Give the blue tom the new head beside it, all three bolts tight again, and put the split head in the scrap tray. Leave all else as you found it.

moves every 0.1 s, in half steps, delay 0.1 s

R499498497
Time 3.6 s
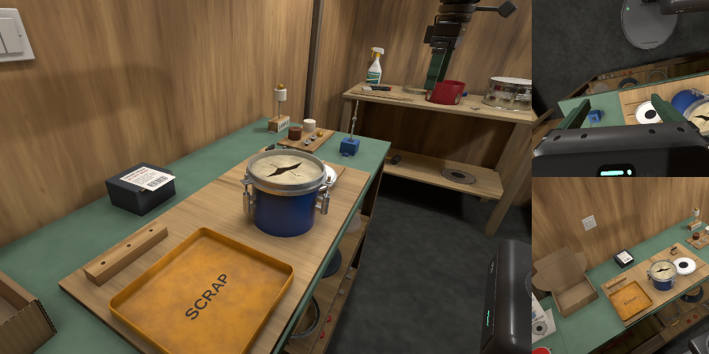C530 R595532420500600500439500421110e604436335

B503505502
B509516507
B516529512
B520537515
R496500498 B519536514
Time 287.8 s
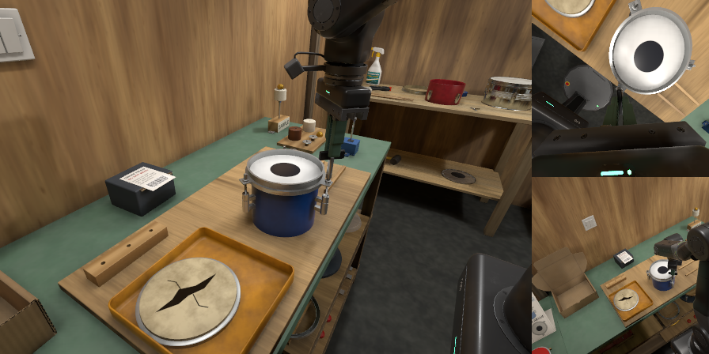C530 R527555370500600500500500600007e572436316

R500496500500588500500
R500490500500540500500
R500486500502490501500
R501490498501444503500
R502496496500412500500
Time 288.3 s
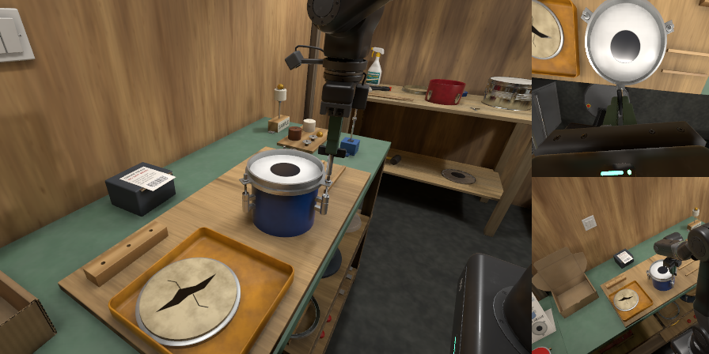C530 R527553370499600500520500598007e573436315

R501498498500396500500
R500498500500390500500
R501498498500388500500
R501500498500388500500
R501500498500388500500
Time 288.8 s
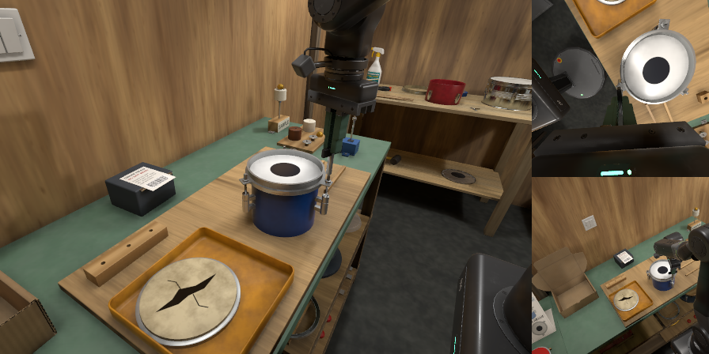C530 R527553370499600500433500574007e573436315

R503498499500386500500
R503498499500386500500
R502500501501388498500
R500500500501388498500
R501498498500388500500
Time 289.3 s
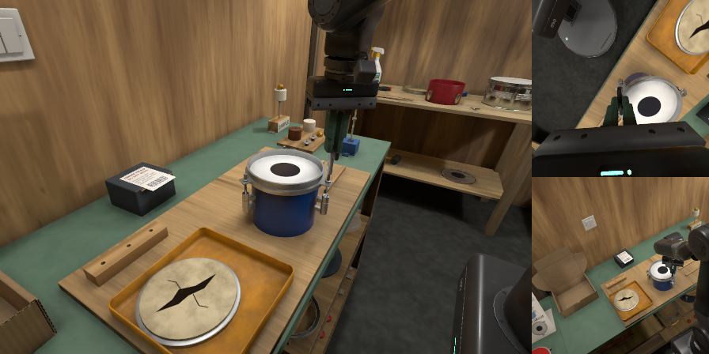C530 R527553370500600500406500465007e573436315

R501498498500388500500
R503500499500386500500
R500500500500386500500
R500498500500388500500
R500498500500388500500
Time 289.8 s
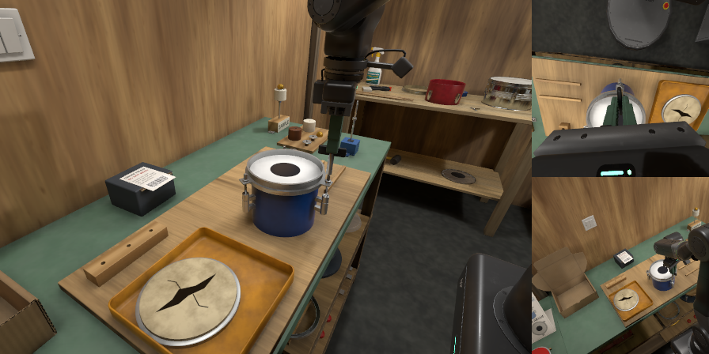C530 R527553370500600500477500403007e573436315

R502500501500388500500
R503500499500388500500
R501498498502386501500
R501498498502386501500
R501500498500402500500
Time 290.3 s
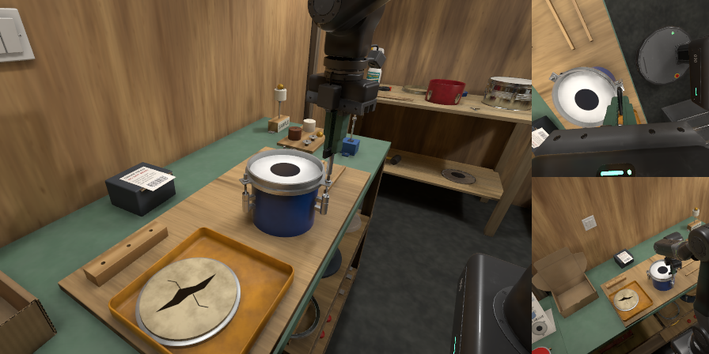C530 R527553370500600501576500435007e573436315

R500502500500426500500
R500506500500452500500
R501510498500480500500
R501510498500496500500
hold
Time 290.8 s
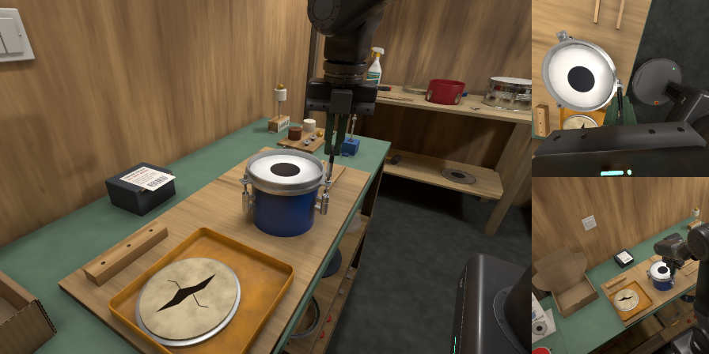C530 R527555370500600500598500479007e572436316

hold
hold
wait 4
R498498499499548502500
R500498500499598502500
R500500500499614502500
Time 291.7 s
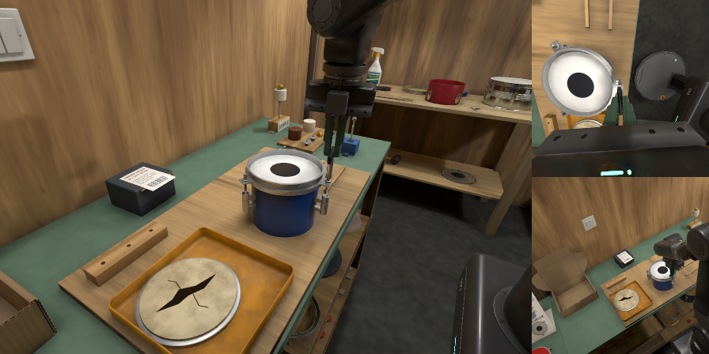C530 R527555370500600500583500445007e572436316

R500500500500616500500
R498500499500616500500
R498500499502616501500
R498500499502616501500
R498500499499616502500
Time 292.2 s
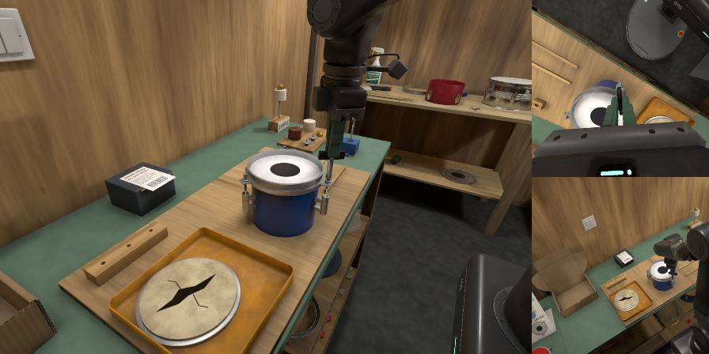C530 R527555370501600500487500401007e572436316

R498500499499616502500
R498500499501616503500
R498500499501616503500
R498500499501614503500
R498500499499614502500
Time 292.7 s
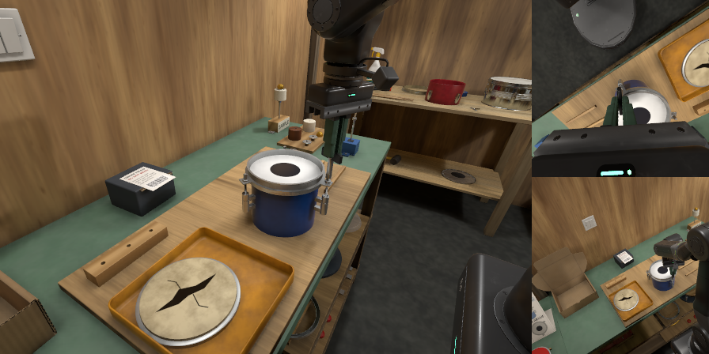C530 R527556370500600500405500468007e572436316

R497500501499616502500
R498500499499616502500
R498498499502616501500
R498498499502616501500
R500500500501616503500
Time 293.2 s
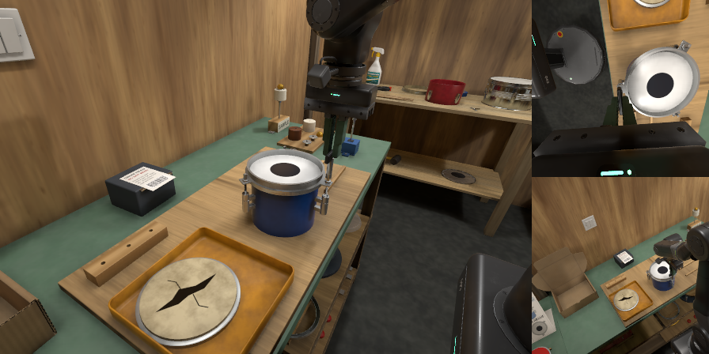C530 R527556370500600500422500562007e571436316

R499500502501616503500
R499500502499616502500
R499498502500616500500
R498498499502608501500
R498492499502566501500
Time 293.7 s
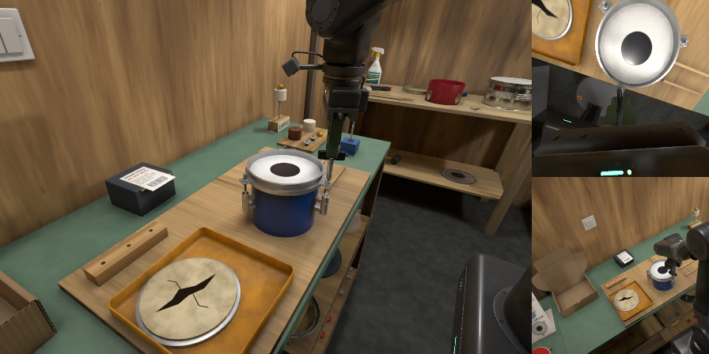C530 R527556370500600500530500595007e571436316

R500486500501516503500
R499488502501464503500
R500494500500424500500
R501496498500402500500
R501498498500392500500
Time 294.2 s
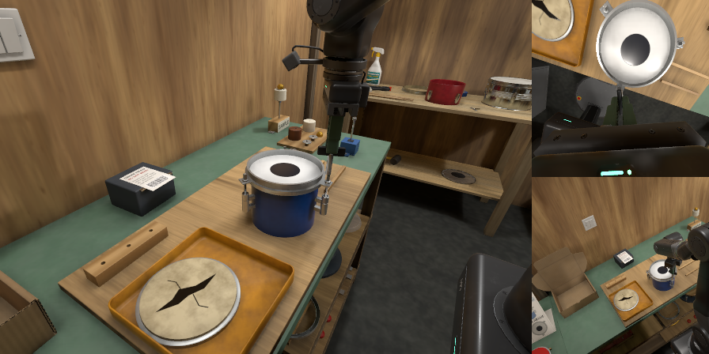C530 R527554370500600500501500600007e573436315

R501500498500388500500
R501500498500388500500
R503498499500388500500
R503498499500388500500
R501500498500388500500
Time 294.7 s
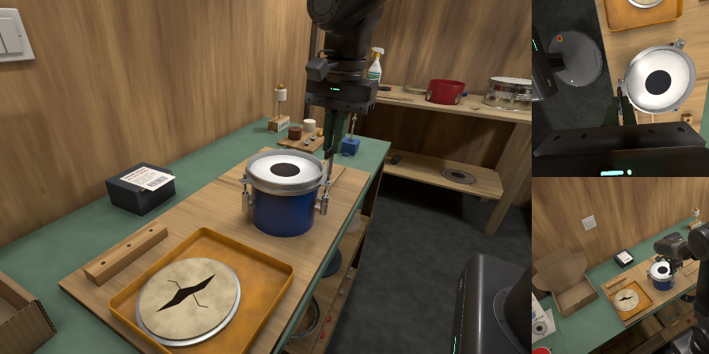C530 R527553370500600500408500539007e573436315

R501500498500388500500
R503498499502386501500
R503498499502386501500
R501500498500388500500
R500500500501388498500
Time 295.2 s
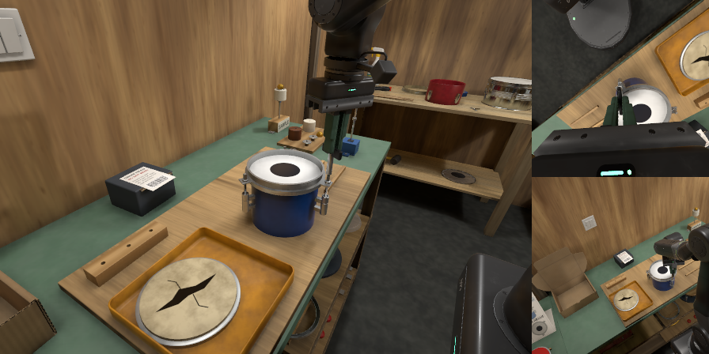C530 R527553370499600500417500445007e573436315

R502498501501388498500
R501498498500388500500
R500500500500388500500
R500500500500386500500
R500498500500386500500
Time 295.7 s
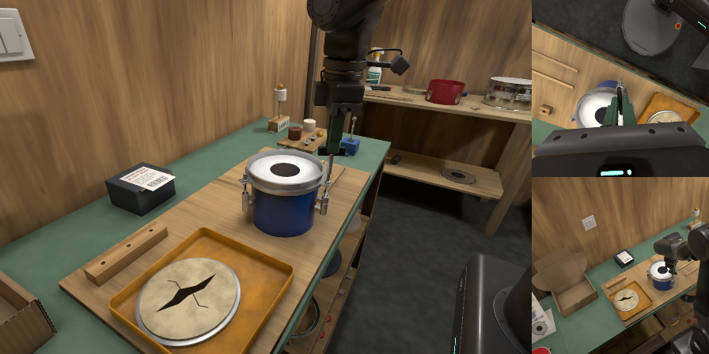C530 R527554370500600500520500402007e573436315

R503498499500388500500
R503500499500388500500
R500500500502392501500
R500500500502412501500
R501502498500438500500
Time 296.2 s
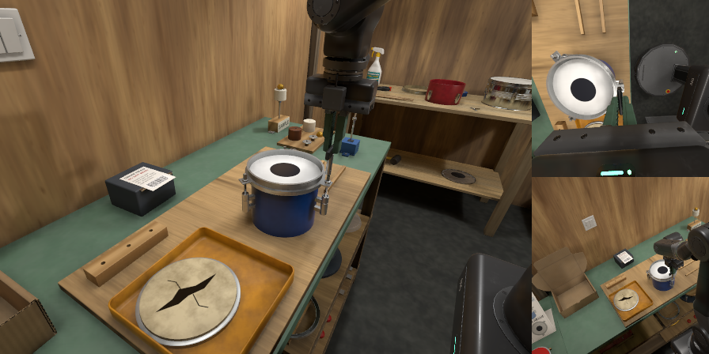C530 R527554370500600501591500458007e573436315

R501508498500466500500
R500512500
hold
hold
R500500500
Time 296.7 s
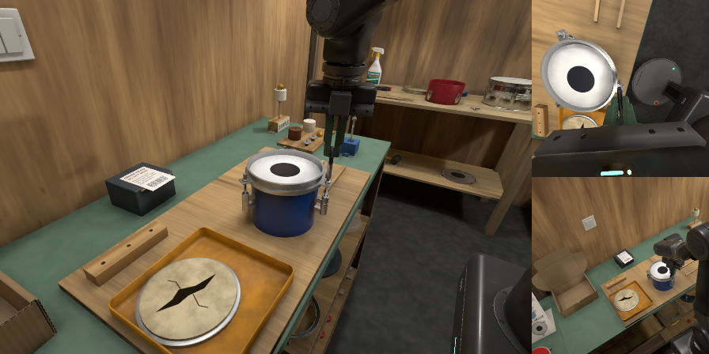C530 R527555370500600500598500479007e571436316

hold
R500500500500508500500
R499500502499550502500
R502500501501594503500
R502498501502612501500
R500498500500616500500
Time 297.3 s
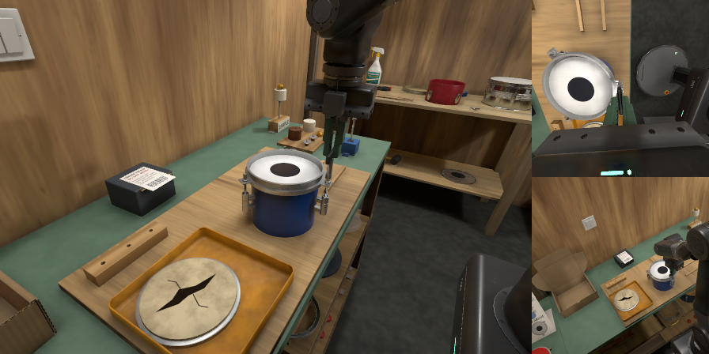C530 R527556370499600500577500436007e572436316

R500498500500616500500
R500498500502616501500
R500498500502616501500
R500498500500616500500
R497498501499616502500
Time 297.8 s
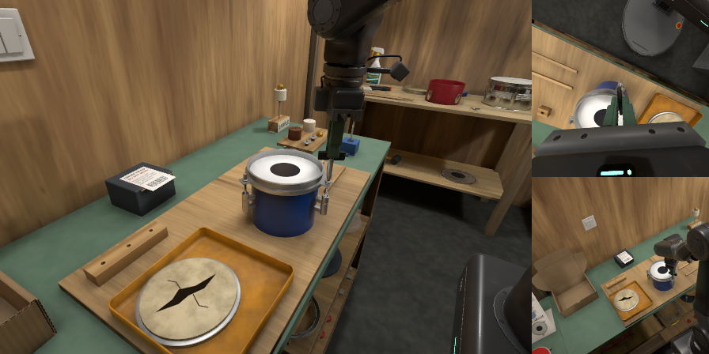C530 R527556370500600500487500401007e572436316

R498498499501616503500
R498500499502616501500
R497500501502616501500
R497498501501616503500
R499498502501616503500
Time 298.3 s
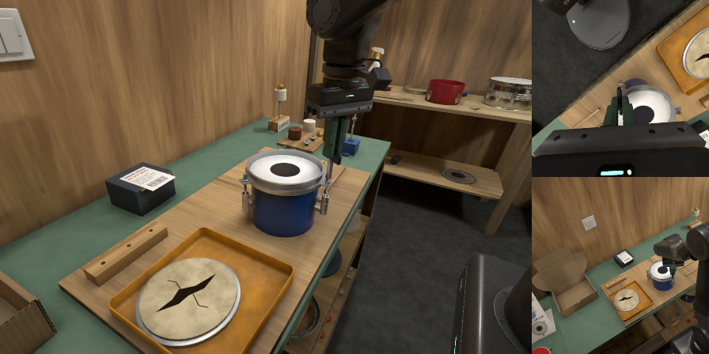C530 R527556370501600500402501479007e571436316

R499500502501616503500
R498500499501616503500
R498498499502616501500
R500498500500614500500
R500498500499614502500
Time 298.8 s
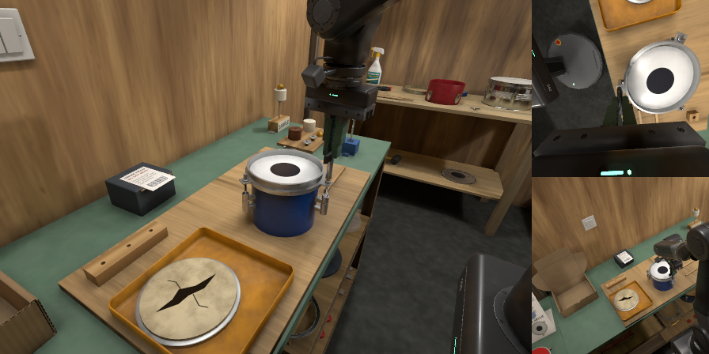C530 R527556370501600500438500578007e571436316

R500500500501616503500
R498500499502616501500
R498498499502608501500
R497492501501566503500
R499486502501516503500
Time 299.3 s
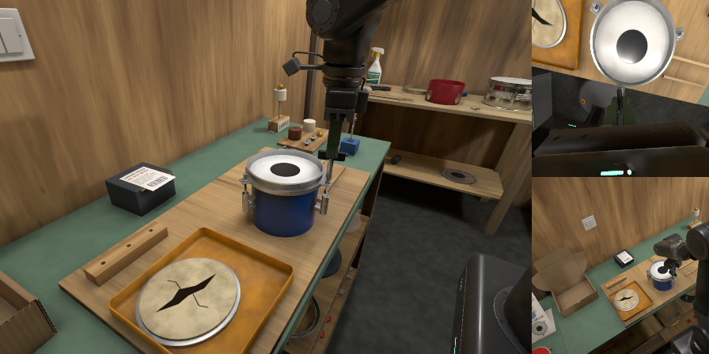C530 R527556370500600500536500593007e572436316

R500488500500466500500
R501494498500426500500
R501498498500402500500
R501498498500390500500
R501498498500388500500
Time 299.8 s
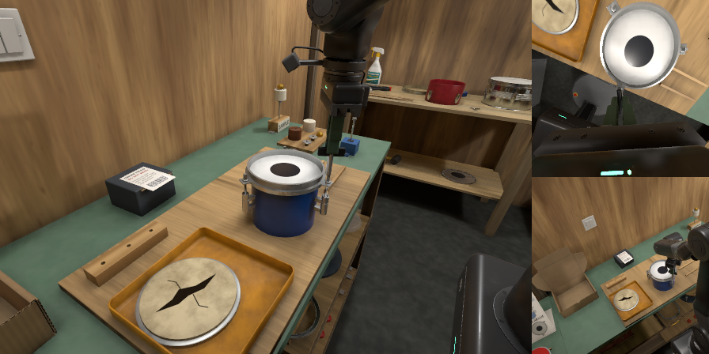C530 R527554370500600500480500598007e573436315

R501498498500388500500
R503500499500388500500
R503500499500388500500
R501500498500386500500
R501498498500386500500
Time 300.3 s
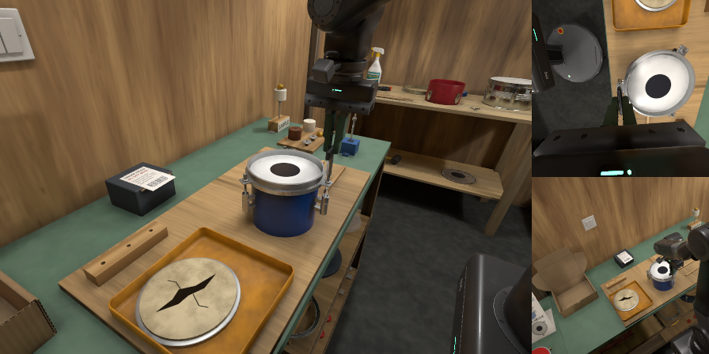C530 R527554370499600500404499529007e573436315

R503498499500388500500
R502498501500388500500
R500500500501388498500
R500500500503388499500
R501500498500386500500
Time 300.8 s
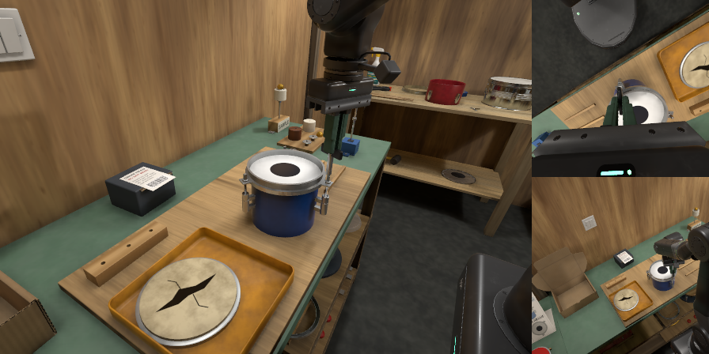C530 R527554370500600500423500437007e573436315

R503498499500386500500
R502498501500388500500
R501498498500388500500
R501500498500388500500
R500500500500388500500
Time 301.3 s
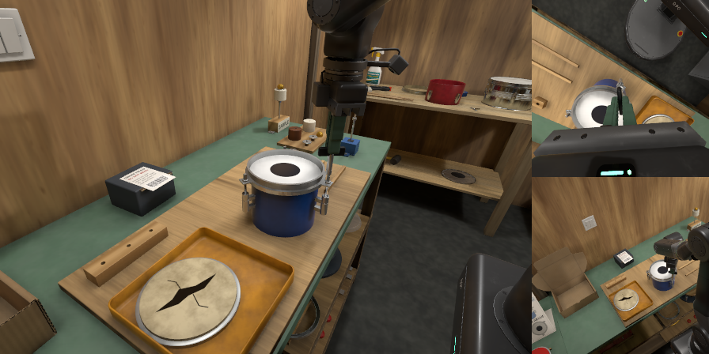C530 R527554370500600500531500405007e573436315

R500500500502386501500
R500498500502390501500
R501500498500412500500
R501504498500438500500
R503508499500468500500
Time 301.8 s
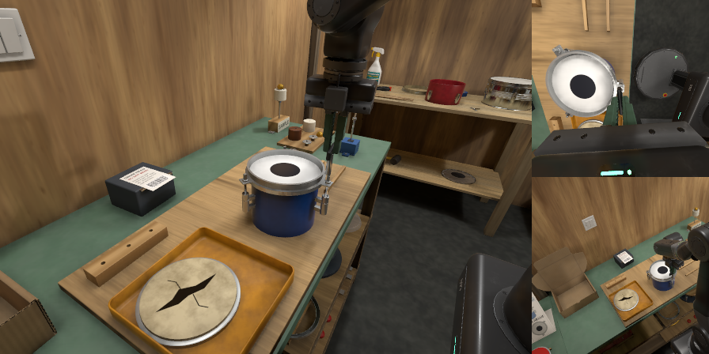C530 R527554370500600500595500470007e572436315

R503510499
R500508500
hold
hold
hold
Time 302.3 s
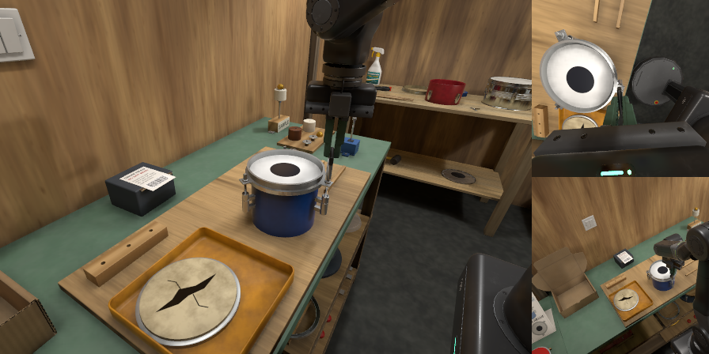C530 R527556370500600500598500478007e571436316

R500498500502548501500
R500498500502598501500
R500498500501614503500
R499498502501616503500
R500498500500618500500
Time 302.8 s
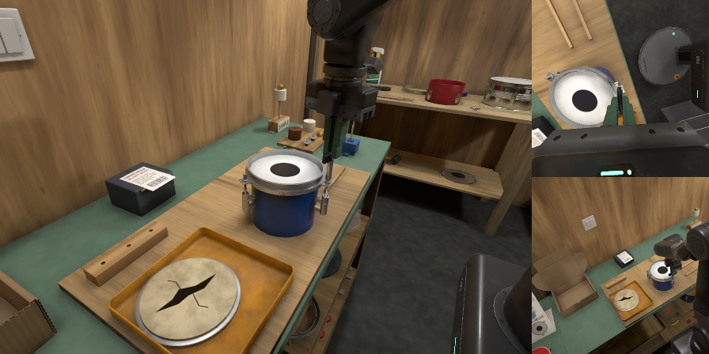C530 R527556370500600500561500421007e572436316

R500498500500618500500
R500498500502616501500
R500498500501616503500
R498498499501616503500
R498498499499616502500
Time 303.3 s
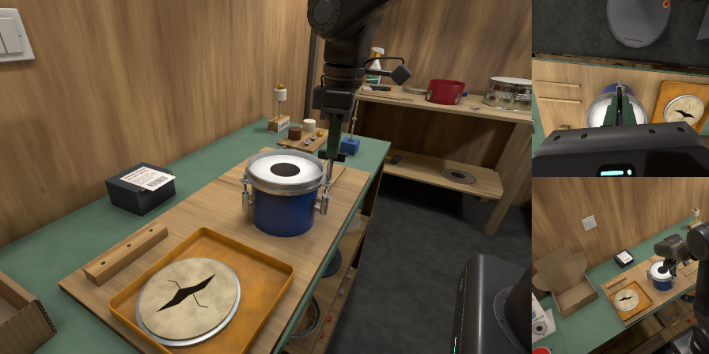C530 R527556370500600500446500416007e572436316

R498498499499616502500
R499498502502616501500
R499498502502616501500
R498498499501616503500
R498498499501616503500
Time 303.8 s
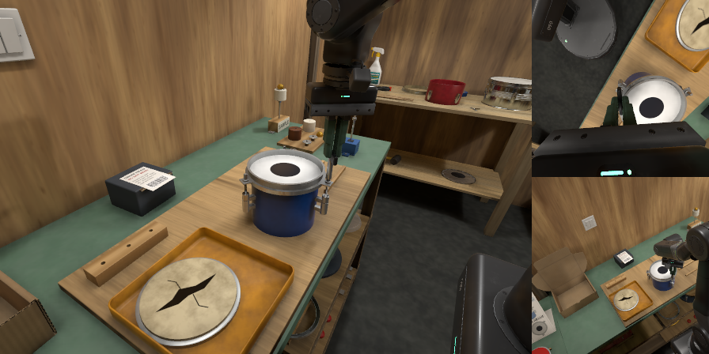C530 R527556370500600500400500501007e571436316

R498498499501616503500
R498498499499616502500
R498498499499614502500
R499498502502614501500
R499498502502616501500
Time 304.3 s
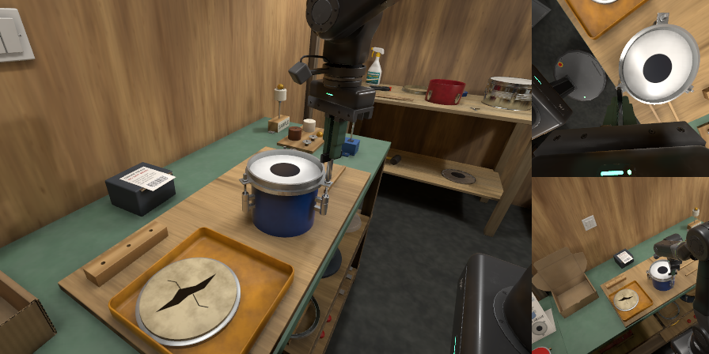C530 R527556370500600500467500594007e571436316

R500500500501616503500
R500498500501608503500
R497492501502566501500
R497486501502516501500
R500488500501466503500
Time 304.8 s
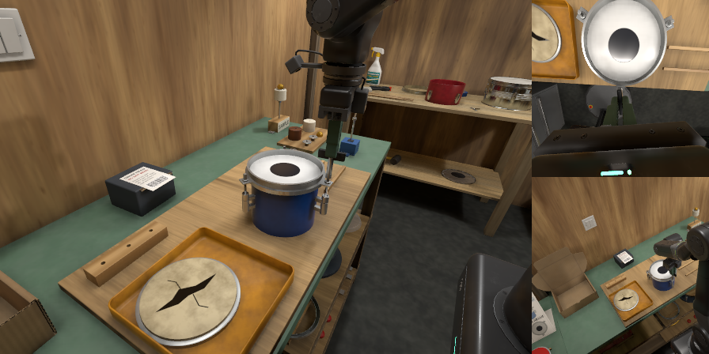C530 R527555370500600500538500593007e572436316

R501492498499426502500
R501496498500402500500
R501500498501390498500
R503500499501388498500
R501500498500388500500
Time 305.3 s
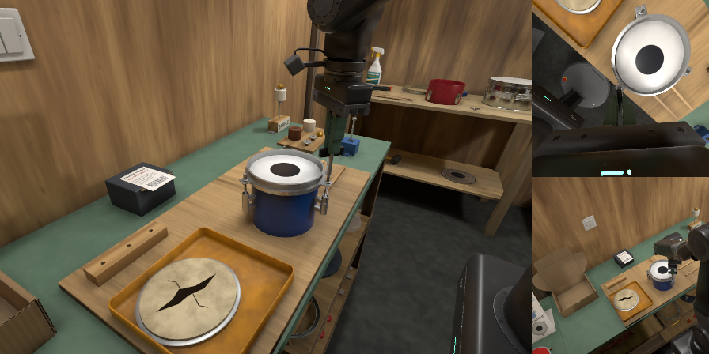C530 R527554370500600500450500587007e573436315

R501498498500388500500
R503498499500388500500
R503498499500388500500
R500500500500386500500
R500500500501386498500
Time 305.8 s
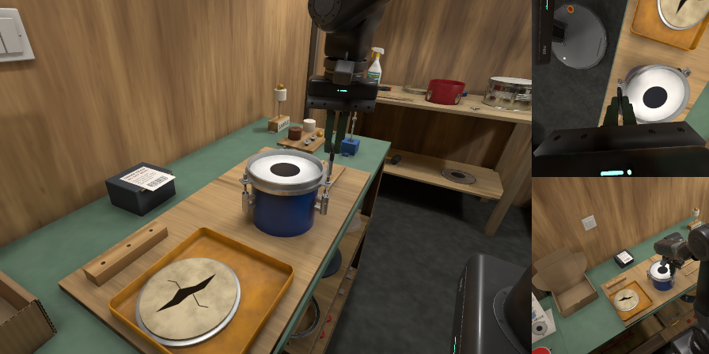C530 R527554370499600500400499496007e573436315

R503500499501388498500
R503498499500388500500
R501498498500388500500
R500498500500388500500
R500500500500386500500
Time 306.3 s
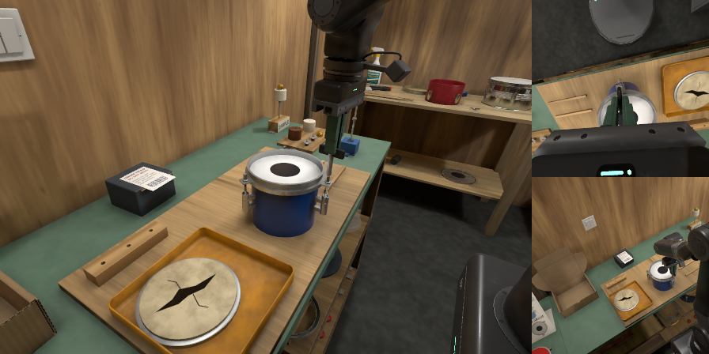C530 R527554370500600500457500410007e573436315

R502500501500386500500
R503500499502388501500
R501498498502388501500
R501498498500386500500
R500498500500388500500
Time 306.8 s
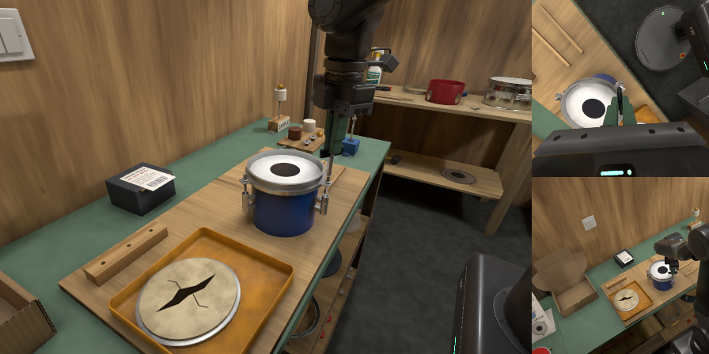C530 R527554370500600500560500420007e573436315

R500500500502392501500
R500502500502412501500
R501504498500438500500
R501508498500468500500
R503510499500490500500
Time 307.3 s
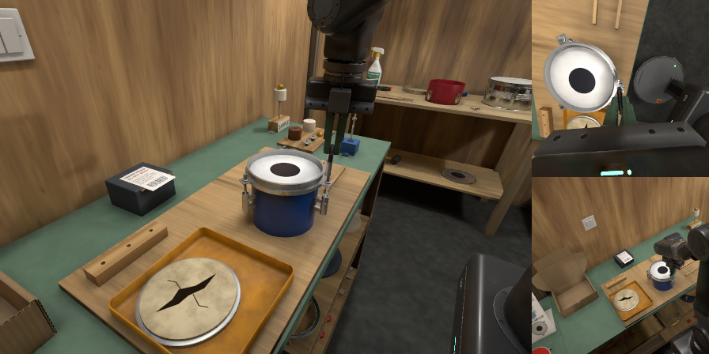C530 R527555370499600500597501477007e572436316

hold
hold
R500502500
R500496500
R501494498
hold
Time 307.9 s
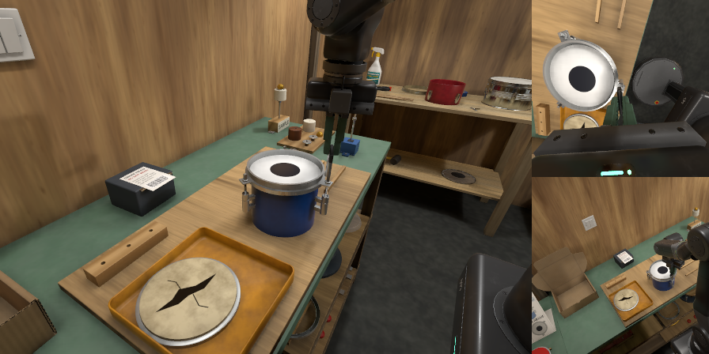C530 R527554370499600500598500479007e572436315

R503500499
R503502499
R501504498
R500506500
R500504500
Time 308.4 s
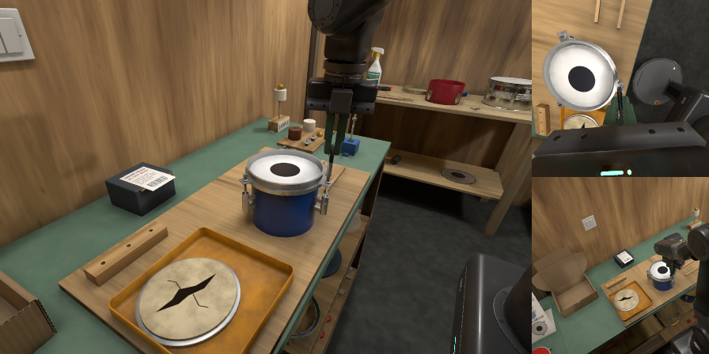C530 R527555370500600500598500479007e572436316

hold
hold
R500502500
R500504500
hold
hold
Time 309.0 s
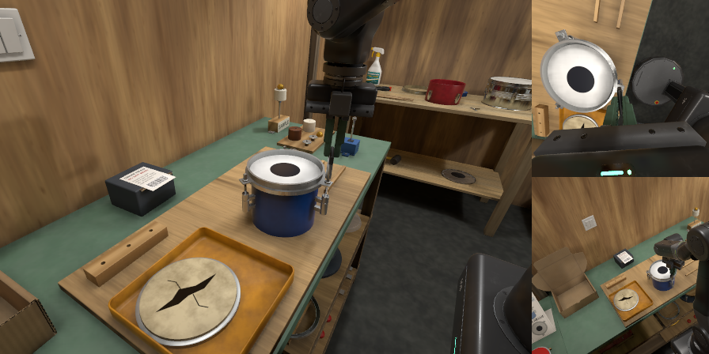C530 R527556370500600500598500479007e571436316

hold
R500500500502548501500
R500500500502598501500
R500500500500614500500
R500500500500616500500
